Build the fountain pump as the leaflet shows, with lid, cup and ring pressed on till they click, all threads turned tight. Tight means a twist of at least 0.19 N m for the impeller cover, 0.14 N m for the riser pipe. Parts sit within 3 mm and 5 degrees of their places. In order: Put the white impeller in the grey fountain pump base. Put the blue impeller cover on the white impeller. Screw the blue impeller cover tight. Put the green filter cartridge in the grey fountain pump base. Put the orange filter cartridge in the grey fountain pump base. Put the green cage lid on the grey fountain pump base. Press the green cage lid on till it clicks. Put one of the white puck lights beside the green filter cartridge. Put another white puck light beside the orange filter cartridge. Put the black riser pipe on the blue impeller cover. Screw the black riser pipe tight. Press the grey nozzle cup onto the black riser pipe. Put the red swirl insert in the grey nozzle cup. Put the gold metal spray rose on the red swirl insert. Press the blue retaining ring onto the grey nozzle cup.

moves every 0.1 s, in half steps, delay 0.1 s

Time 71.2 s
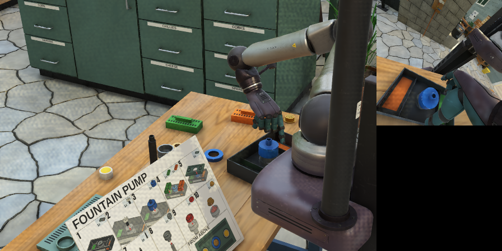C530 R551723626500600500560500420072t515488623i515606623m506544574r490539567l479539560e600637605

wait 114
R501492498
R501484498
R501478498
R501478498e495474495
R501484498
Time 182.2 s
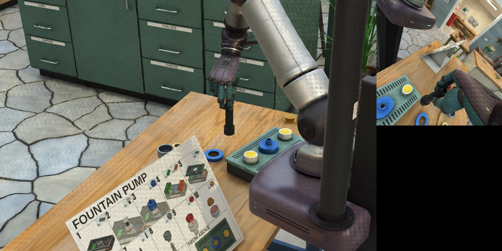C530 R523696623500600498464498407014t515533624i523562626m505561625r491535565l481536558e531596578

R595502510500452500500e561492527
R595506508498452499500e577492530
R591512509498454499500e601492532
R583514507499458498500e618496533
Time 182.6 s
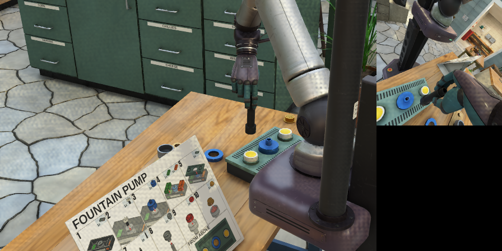C530 R539697625501600498491498400014t515533624i523562626m505561625r491535565l481536558e541595582

R568518509501470498500e602502528
R550520506e571508520
R529516502502492501500e538508513
hold
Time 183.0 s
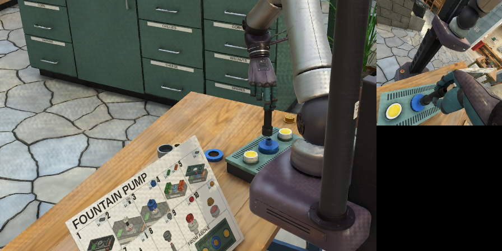C530 R550700626502600498507497400014t515533624i523562626m505561625r491535565l481536558e558595587

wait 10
R501498496
hold
hold
hold
R499506496498468499500e536510514
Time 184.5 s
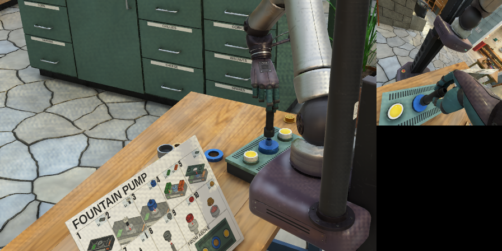C530 R551701626502600498509498400014t515533624i523562626m505561625r491535565l481536558e560595588

R499510496499436498500e574524525
R499514498499414498500e604542537
R498512501501412498500e610556539
R497506503502436499500e581546531
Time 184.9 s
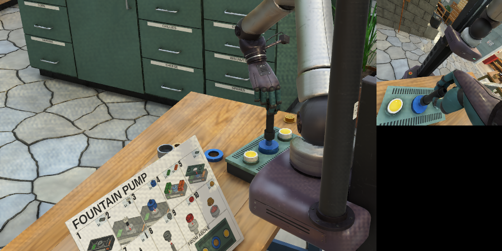C530 R551702625504600497536496407014t515533624i523562626m505561625r491535565l481536558e570598591

hold
R498498501
hold
hold
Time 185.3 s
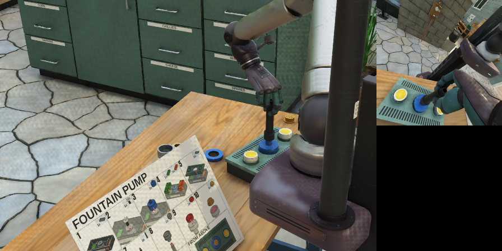C530 R551703626505600499560497420014t515533624i523562626m505561625r491535565l481536558e580604595

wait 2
R499506498
R499514498
R499518498
R501516498
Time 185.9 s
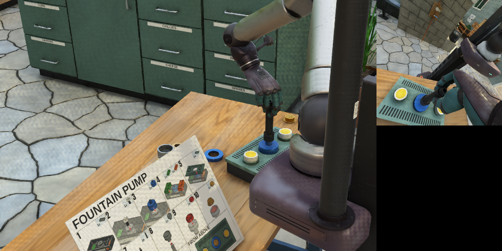C530 R550705626505600499560497420014t515533624i523562626m505561625r491535565l481536558e580605595

hold
hold
hold
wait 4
R501504498500542500500
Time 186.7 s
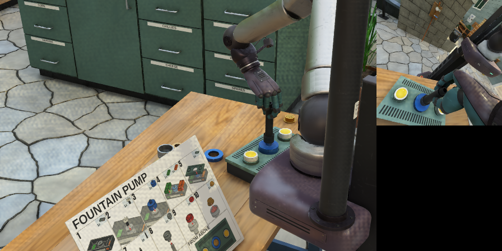C530 R550706626505600499560497420014t515533624i523562626m505561625r491535565l481536558e580606596

R502504499500588500500
R502504501499620502500
R502504501499632502500
R502504499499636502500
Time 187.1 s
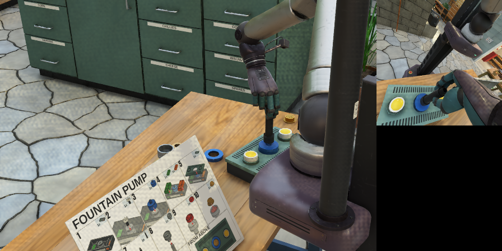C530 R551706626504600497517497402014t515533624i523562626m505561625r491535565l481536558e583607596

R502504499500638500500
R502504499500638500500
R502504499500638500500
R503504497501638502500
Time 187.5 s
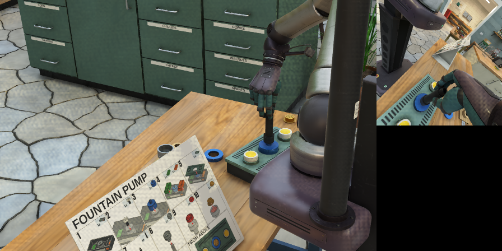C530 R551706626501600496442497418014t515533624i523562626m505561624r491535565l481536558e593604591

R501504496501638502500
R501504496500638500500
R501504498500638500500
R501504498500638500500
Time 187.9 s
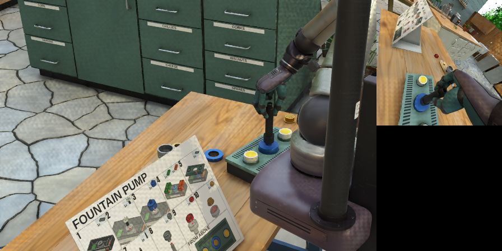C530 R551706626498600496401497484014t515533624i523562626m505560624r491535565l481536558e601596579

R499504498502638501500
R499504498502638501500
R501504496500638500500
R502506494498638499500e554516471
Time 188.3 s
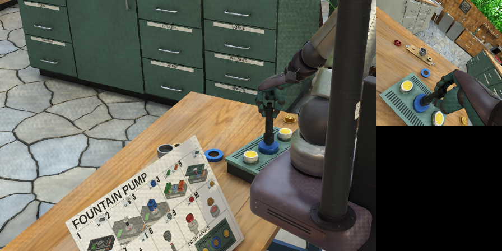C530 R551706626495600500420496560014t515531625i523560625m505559624r491535565l481536558e604588566

R502506494498638499500
R499504496500636500500
R499504496502636501500
R499504498502636501500e440524587
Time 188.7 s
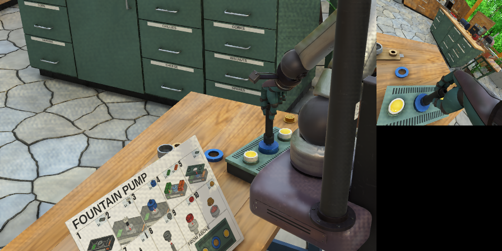C530 R551706626496600502486497599014t514532624i523560625m505560624r491535565l481536558e609590564

R499504498501638498500
R499504498501638498500e416536599
R497504497499638498500
R497504497499636498500
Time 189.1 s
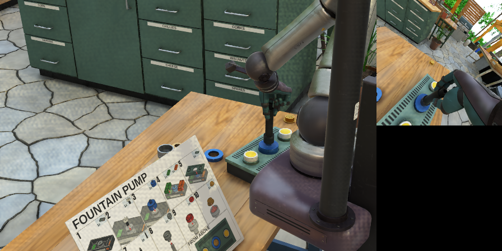C530 R551706626498600505561497579014t514531624i523560625m505560624r491535565l481536558e598593578

R497504497499636498500e437554578
R497504497499636498500
R499504498498638499500
R498504499498638499500
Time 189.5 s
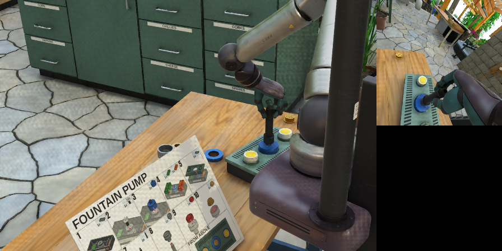C530 R551706626502600504599497512014t513532624i523560625m505560624r491535565l481536558e587601591

R498504499498638499500e491552541
R498504499498636499500
R498504499500628500500
R498504499500592500500
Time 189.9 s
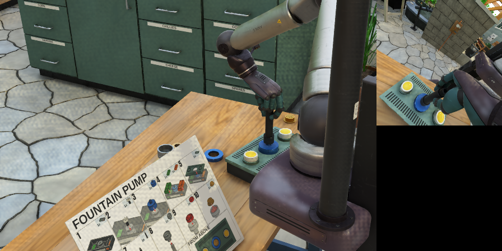C530 R551707626504600501578497437014t513532624i523561625m505560625r491535565l481536558e585609597

R498504499500550500500
hold
hold
hold
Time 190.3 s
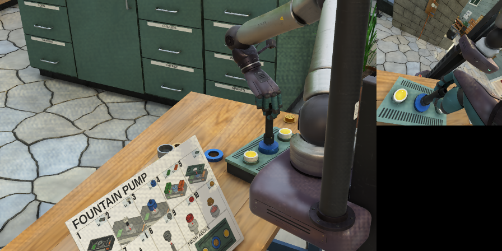C530 R551707626505600499555497417014t514532624i523561625m505561625r491535565l481536558e586612599

Rt503523492i498488496m500489495r500499501l500499501
Rt501508498i499496499m500496499l500500501
R499504498t500499500i500501500m500501500r500500499l500501500
Rt500497500i500503500m500503500r500501499l500501499
Rt500495500i500504500m500505500
Rt501492500i500507499m501508500r500502500l500501501
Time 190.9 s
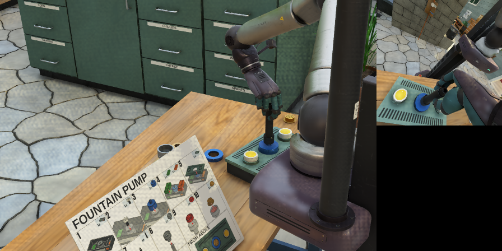C530 R551707626505600499555497417019t513530624i524564626m505563625r491535565l480536558e587612599

Rt501494500i500507499m501507500r500503501l500501500
Rt501497500i500504500m501503500r499503501l500502501
R501498498500494500500i500501500r499503502
R501498498500458500500i500499500r500502500
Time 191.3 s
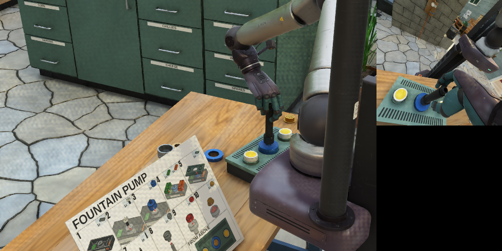C530 R550707626505600499555497417032t514524624i524571625m506570625r490538565l479538559e586612599

R501498496500414500500i500499500r500502500l500501501
R501498496499382502500r500501500e488472484
R501498496500370500500
R501496498500366500500
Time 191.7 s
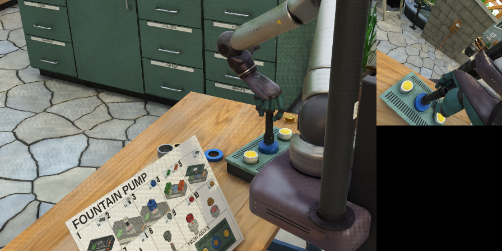C530 R551707626504600501588497452031t514524624i524570625m506570625r490540566l479539560e585609598

R501496498500366500500e519456462
R501496496500364500500
R501498496500364500500
R501498496500364500500e558456435
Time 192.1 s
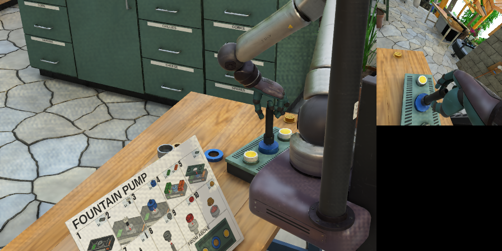C530 R551707626501600503596498529031t514524624i524570625m506570625r490540566l479539560e587602591

R501498496500366500500
R501498496500366500500e579466418
R501498496500366500500
R501498496500366500500e586480408
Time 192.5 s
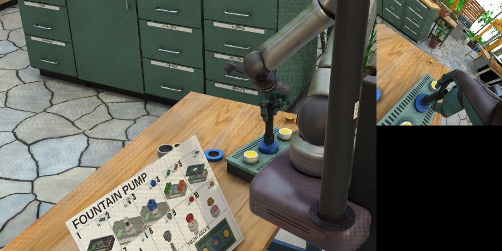C530 R550707626499600503546498589031t515524624i524570625m506570625r490540566l479539560e598595580

R501496498500366500500
R502496499500368500500
R502498499500372500500
R503498503502376501500
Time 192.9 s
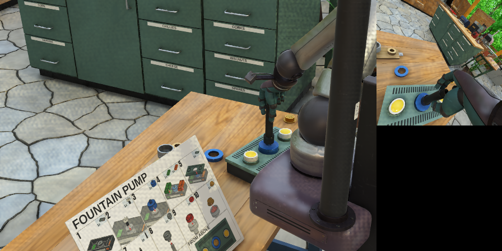C530 R550707626499600500470499595031t514524624i524570625m506570625r490540566l479539560e609591566

R501494504501378502500
R503492505501376502500
R506494502500372500500
R506498500498368499500
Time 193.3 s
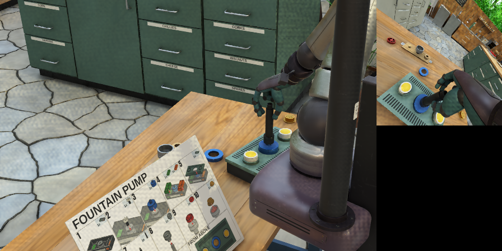C530 R550706626498600501414498551031t515524624i524570625m506570625r490540566l479539560e599585565

R506500500498366499500
R504500499498366499500
R504500501501366498500
R502498501501366498500
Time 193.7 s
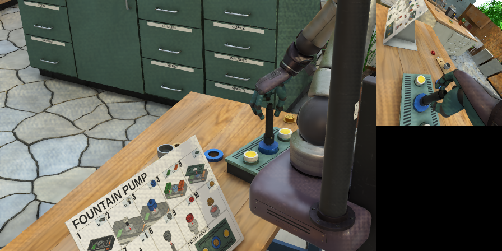C530 R550706626499600499403499474031t515524624i524570625m506570625r490540566l479539560e598592576

R501498502501366498500
R499498502500366500500
R498498501500366500500
R498498501500366500500
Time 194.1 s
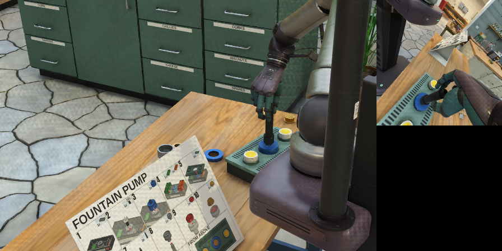C530 R551706626500600500450500413031t515524624i524570625m506570625r490540566l479539560e593601588

R498498501501366498500
R496498501500374500500
R496498499500386500500
R497498497500398500500e485508510
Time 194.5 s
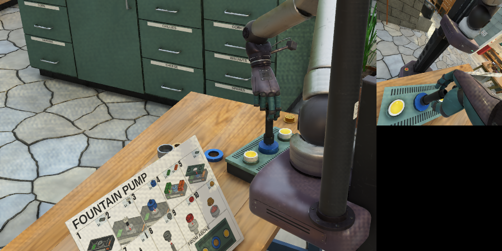C530 R551706626500600500525500403031t515524624i524570625m506570625r490540566l479539560e584604594

R496498499500426500500e510514509
hold
R499500502502486501500
hold
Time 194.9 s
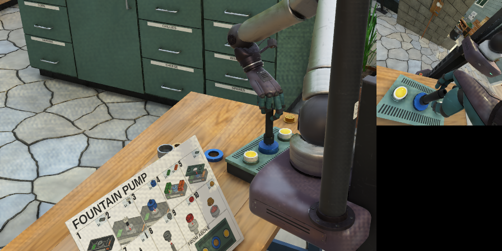C530 R551706626500600499560500420031t515524624i524570625m506570625r490540566l479539560e583606596

hold
hold
R501498496500500500500
hold
hold
R501498498
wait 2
Rt500505500i500495500m500496500
hold
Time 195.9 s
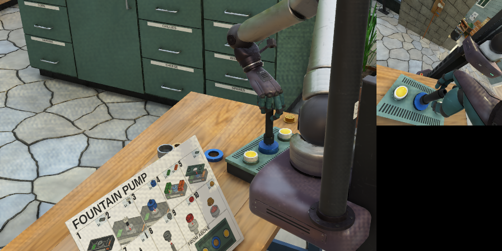C530 R551706626500600500561500421031t515524624i524570625m506570625r490540566l479539560e584606596

Rt500505500i500495500m500496500
Rt500504500i500495500m500496500
Rt500504500i500495500m500496500
Rt500504500i500495500m500496500
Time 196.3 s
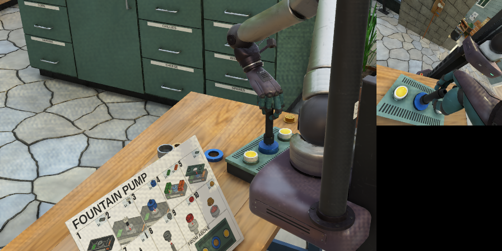C530 R551706626500600500561500421020t515529624i524564625m506565625r490540566l479539560e584606596

Rt500499500i499500500m500496500
Rt501505499i499497499m500499500
Rt502517495i498491497m500494497r500500498l500500498
Rt503528489i498486495m500489494r500500497l500500497
R501500498500516500500t504531487i498484494m499487493
R501504498500556500500i497483494m499486494r500500497l501500497
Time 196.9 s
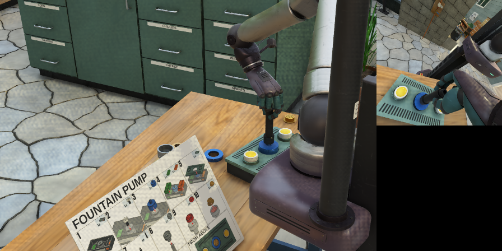C530 R551706626500600500561500421015t515532624i524561626m506562625r490540565l479539558e584606596

R501506496500596500500r500500497
R503506497500624500500t504526489i497485494m500488495l501501498
R501504496500634500500t504530487i497483493m500487494r500500497l500500498
R501504498500636500500l500500498
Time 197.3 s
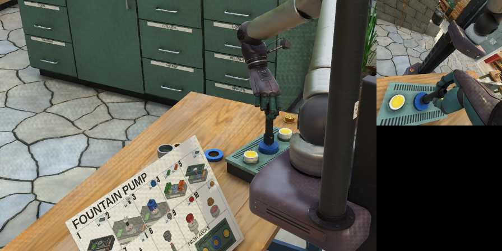C530 R551706626500600500521500402014t514532624i524561626m506561624r490540561l479539555e587607595

R501504498499636502500i497485494r500501497l500500498e568482457
R501504498499636502500l500501498
R501504498499638502500
R499504498500638500500r500501498l500501499
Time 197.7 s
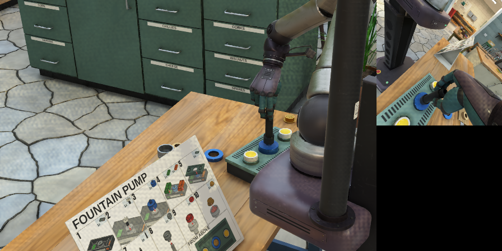C530 R551707626500600500446500416014t514532624i523560625m506561624r490541558l479540553e598604589

R499504498502638501500
R499504498502638501500
R498504499502638501500r499501499l500501499
R500504500499638502500
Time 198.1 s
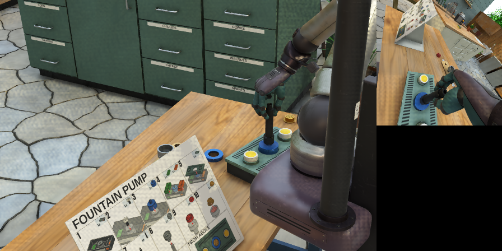C530 R551707626500600500402500480014t514532624i523560625m506561624r490541557l479541552e604595577

R500504500500636500500
R500504500500636500500
R500504500501636498500
R501504498501638498500
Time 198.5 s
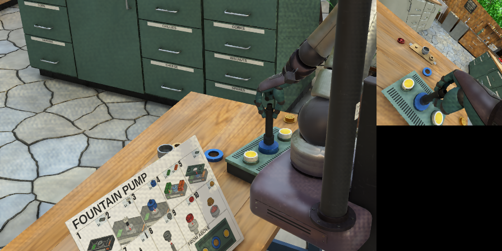C530 R551707626500600500417500556014t514531624i523560625m506560624r490542556l478542551e603587565

R501504498501638498500e480496511
R501504498502638499500
R501504498501636498500
R501504498501636498500e437518570
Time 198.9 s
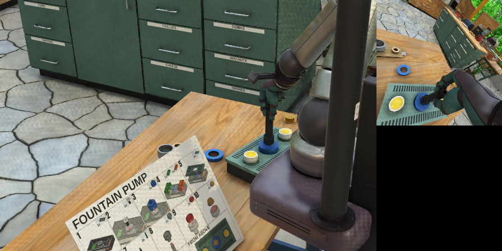C530 R551707626499600500483500599014t513531624i523559625m506560624r490542556l478542551e599585565

R501504498501636498500
R501504498501636498500
R501504498499636498500t507531487i498486495r500501500e442544581
R501504498498636499500
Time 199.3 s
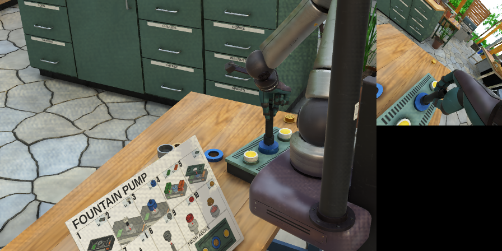C530 R551707626499600501558500582014t513531624i523559625m506561624r490542556l478542551e588588576

R501504498498638499500
R501504498498638499500
R501504498499636498500
R501504498498636499500e490552551
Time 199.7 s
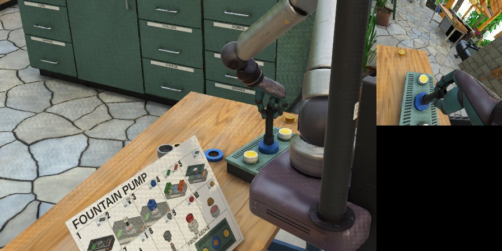C530 R551707626499600501599501515014t514532624i524560625m506561624r490543556l478542551e580596587

R501504498498636499500
R501504498498636499500
R501504498498620499500
R501504498498580499500
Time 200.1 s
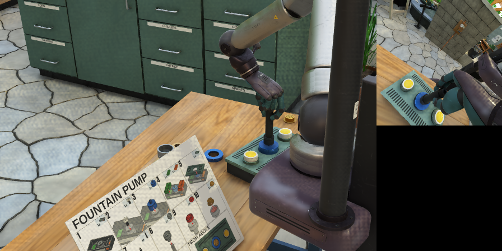C530 R551707626500600500580500441014t514532624i524560625m506561624r490543556l478542551e580603594

hold
hold
hold
hold
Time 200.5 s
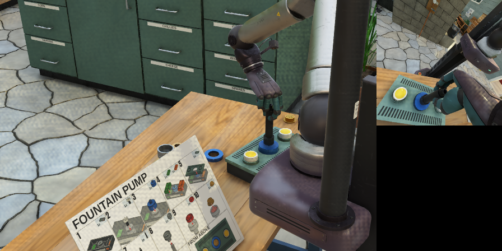C530 R551707626500600500555499417014t515532624i524560625m506561624r490543556l478542551e581605596

Rt503519494i498491497m499492497
Rt501503499i500498499m500499499
Rt500498500i500502500m500502500
Rt500496500i500504500m501504500
Rt500493500i500509500m500508500r500499501l500499501
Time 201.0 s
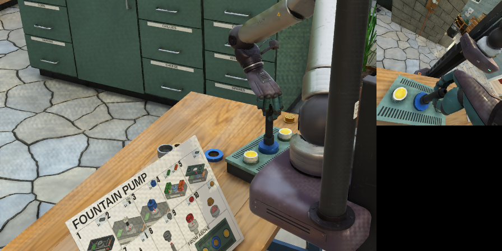C530 R551707626500600499555499416018t514530624i525562625m506562624r490543556l478542551e582605596

Rt500493500i499509500m500508501r500497503
Rt500496500i499505500m500504501r500498506l501498505
Rl501499504
R501498498502484501500t501501500i500499500r500500503l501498504
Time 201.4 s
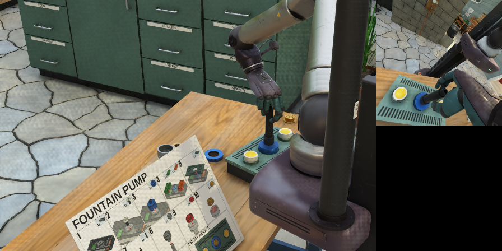C530 R551708626500600499555499417032t514523624i524570625m506570625r490540560l478540554e582606596

R501498498502444501500r500500502l501499503
R501498498500402500500r500500502
R501498498500376500500r500500502l500500502
R501498498500368500500r500500502e494466471
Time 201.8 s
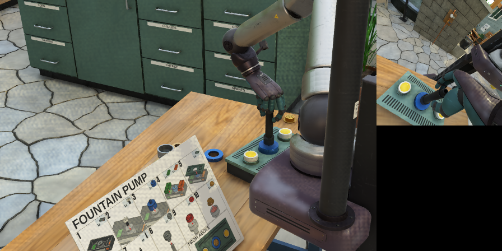C530 R551708626500600500581500441030t515524624i524569625m506569625r490540563l479539558e580604595

R501496498500366500500r500500502l500500501
R501496498501366498500l500500501
R499498498501366498500
R499498498500366500500e535454441
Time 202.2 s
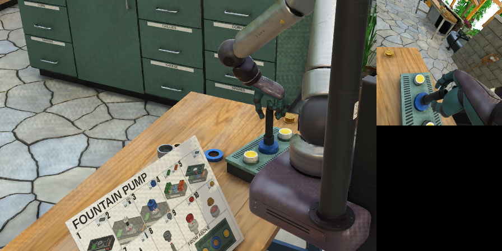C530 R551708626500600500599500516030t515524624i524569625m506569625r490540566l479539559e580597589

R501498496500366500500
R501498496500364500500
R501498496502364501500e561462424
R499498496502364501500
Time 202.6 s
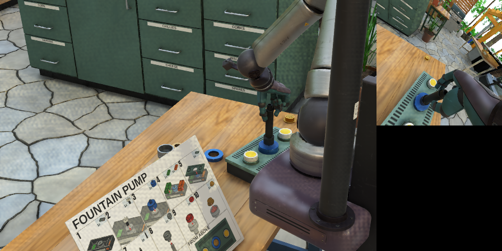C530 R551708626500600500558500582030t515524624i524569625m506569625r490540566l478539559e587589578

R501498496502366501500e572482429
R501498496500366500500
R503498497500366500500
R502498499499366502500
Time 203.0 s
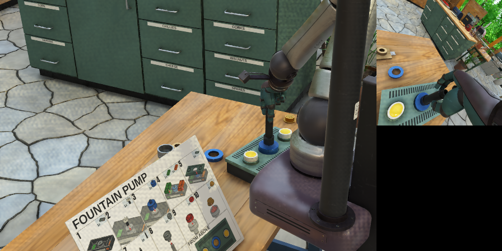C530 R550707626501600500482500598030t515524624i524569625m506569625r490540566l478539559e597585567

R504498499499366502500
R504498499499366502500e521522520
R506498500499366502500
R506498502499366502500
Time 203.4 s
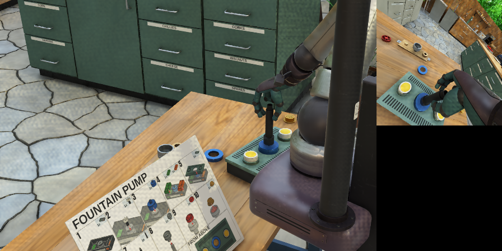C530 R550707625501600500417500556030t515524624i524569625m506569625r490540566l478539559e602586565

R506498502499366502500
R506500502500366500500e497554578
R506500502498366499500
R503500503498366499500
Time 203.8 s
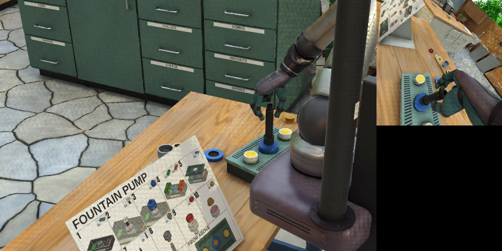C530 R551707625500600501402500480030t515524624i524569625m506569625r490540566l478539559e604594574

R501498502498366499500
R499498504500366500500
R499498502501366498500
R498498501501366498500
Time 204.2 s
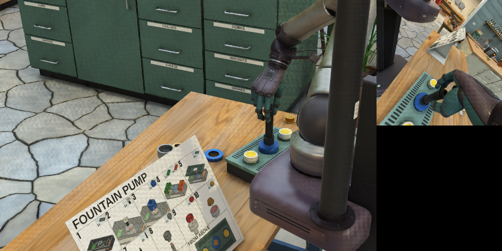C530 R551707625499600500445500416030t515524624i524569625m506569625r490540566l478539559e599603587

R498498501501366498500
R496498501498366499500
R498498501498366499500
R496498501501382498500
